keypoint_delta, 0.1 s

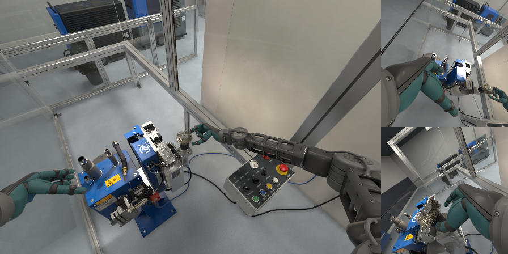R 9 656 486, -87 45 -21, -23 2 97, 33, tips 15 14 124, 15 79 126, 6 43 74, -10 40 66. L -301 430 178, 67 64 38, 72 -42 -56, 96, tips 15 12 123, 21 -106 124, 4 -106 125, -13 -107 122. Base. Head -36 50. Camera 820, 0 77 64, 100 0 0

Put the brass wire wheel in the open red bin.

R506480489503517519511517511t500500500i500500500m500500500r500500500 L500500500 B500500500
